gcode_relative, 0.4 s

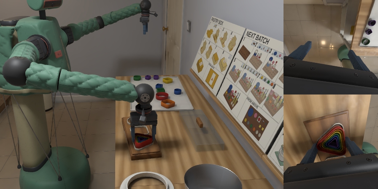R 786 -641 62, 0 0 -100, -95 -32 0, 79. L 630 607 315, 0 0 -100, 0 -100 0, 110. Base. Camera 930 -1704 704, -13 92 -38, 99 14 0

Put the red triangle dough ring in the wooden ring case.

T1 G91 G1 X0.1 Y-0.3 Z-7.3 A0.0 B0.1 C-0.5 S94.2
